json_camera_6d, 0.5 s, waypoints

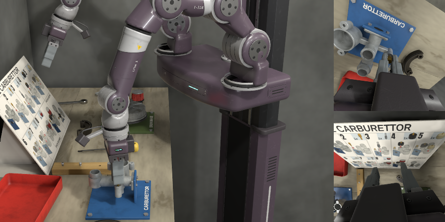R -395 -168 1608, -41 87 27, -20 -37 91, 51. L -131 177 1294, 1 92 39, 25 38 -89, 11. Base. Camera 1583, 0 -92 -39
{"right": {"position": [-0.395, -0.168, 1.608], "rotation": [-0.891, -0.315, -0.327, -0.200, -0.375, 0.905], "gripper": 0.051}, "left": {"position": [-0.131, 0.177, 1.294], "rotation": [0.968, -0.104, 0.227, 0.250, 0.376, -0.892], "gripper": 0.011}, "base": [0.000, 0.000, 0.000]}

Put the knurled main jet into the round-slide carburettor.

{"right": {"position": [-0.395, -0.168, 1.608], "rotation": [-0.891, -0.315, -0.327, -0.200, -0.374, 0.905], "gripper": 0.051}, "left": {"position": [-0.130, 0.185, 1.298], "rotation": [0.968, -0.104, 0.227, 0.250, 0.376, -0.892], "gripper": 0.000}, "base": [0.000, 0.000, 0.000]}
